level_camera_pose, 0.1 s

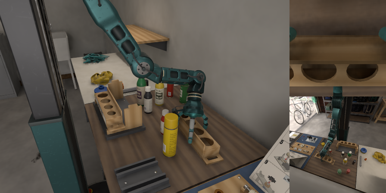R 209 578 739, 0 100 0, 23 0 97, 138, tips 0 -77 152, 67 39 153, -67 39 153. Base. Camera 619, -1 47 88, 100 1 0
R552645435500600500523500597138t500500500i500500500m500500500 B500500500

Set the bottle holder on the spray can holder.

Rm500501500
